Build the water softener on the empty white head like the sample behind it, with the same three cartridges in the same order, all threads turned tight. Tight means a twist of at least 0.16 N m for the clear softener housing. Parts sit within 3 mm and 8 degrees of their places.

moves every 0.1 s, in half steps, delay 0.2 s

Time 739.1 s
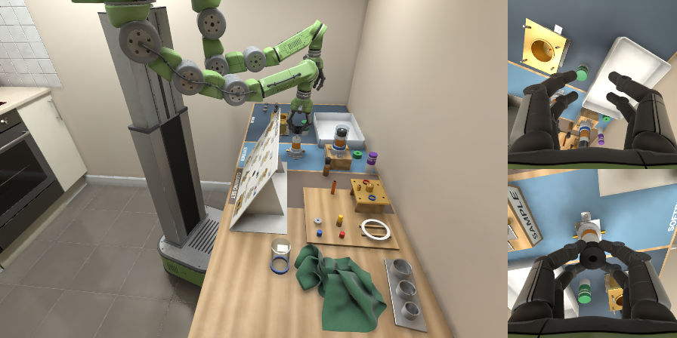C536 R546635511493600503403492524016t519484646i518517646m482518646r482483646e478578483 L570609573500600500595500531045t518531646i518470646m482469647r482532646e498570558

R496530498
R496528498
R496520498
hold
R496502498
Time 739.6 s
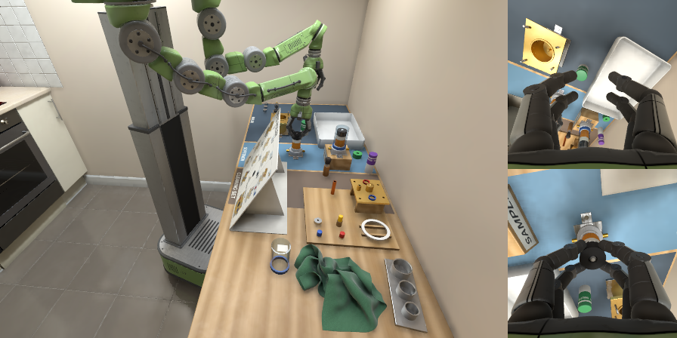C536 R546642511493600503403492524016t519484646i518517646m482518646r482483646e478580483 L570609573500600500595500531045t518531646i518470646m482469647r482532646e498570558

R496502498
hold
R496498498
hold
hold
hold
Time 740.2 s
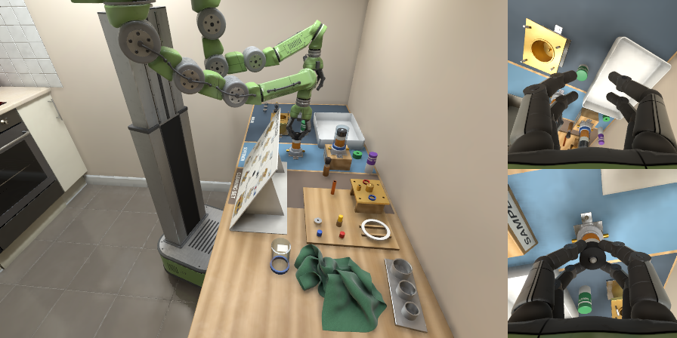C536 R546642511493600503403493524016t519485646i518517646m482518646r482483646e478580483 L570609573500600500595500531045t518531646i518470646m482469647r482532646e498570558

R496500498
Rt499504498i500491497m500490497r500509497
Rt499491500i500506500m500505500r500494500
Rt499480501i500518501m500517501r500482501
Rt499479501i500521501m500520501r500480501
R496494498i500518500r500483500
R496484498t500494500i500508500m500508500r500492500
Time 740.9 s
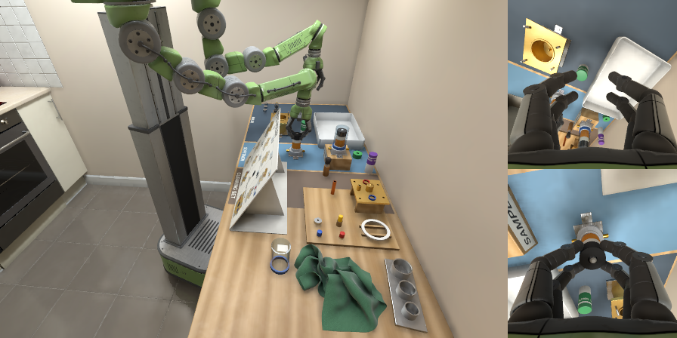C536 R546642511493600503403493524029t519476646i518522646m482522646r482478646e478580483 L570609573500600500595500531045t518531646i518470646m482469647r482532646e498570558

R496474498t500499500
R494472490500498500500
R491474478
R490474462501496498500
R492470449501492498500
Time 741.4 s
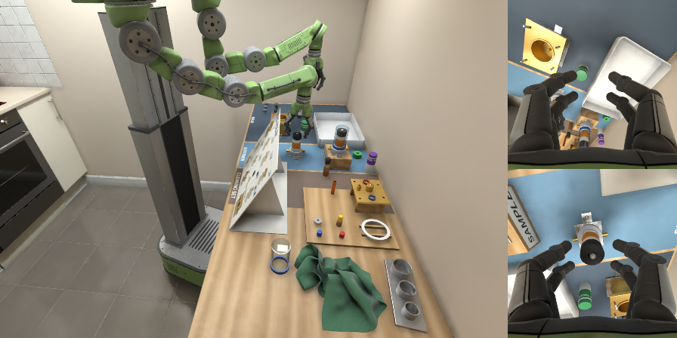C536 R546639511493600503403493523059t518462647i518538647m482538647r482462647e477580482 L570609573500600500595500531045t518531646i518470646m482469647r482532646e498570558

R494464426498490499500
R499462408498490499500
R500468395500488500500
R502472392500488500500
R503480390498490499500
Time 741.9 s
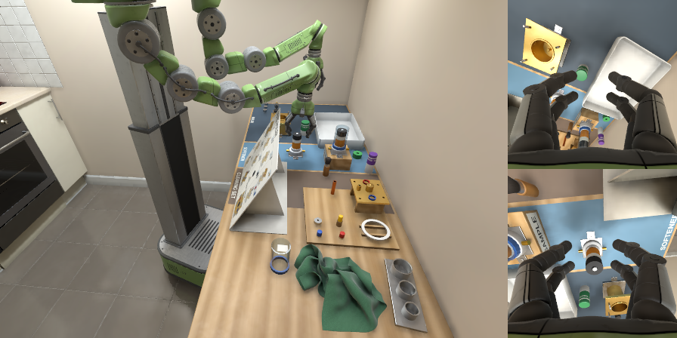C536 R545631498495600503402494518059t518462647i518538647m482538647r482462647e475583475 L570609573500600500595500531045t518531646i518470646m482469647r482532646e498570558

R503484390498490499500
R499488388498488499500
R499488390499488497500
R495492388499490497500
R493494387498490499500
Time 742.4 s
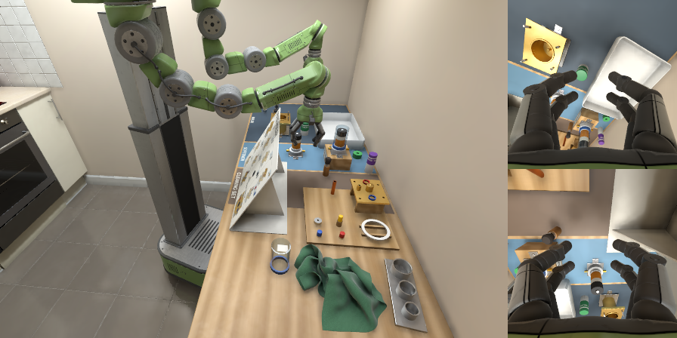C536 R547626467495600502400495507059t518462647i518538647m482538647r482462647e474581462 L570609573500600500595500531045t518531646i518470646m482469647r482532646e498570558

R491496388498490499500
R488498389499490497500
R483500389499490497500
R481500390498490499500
R478500391498490499500
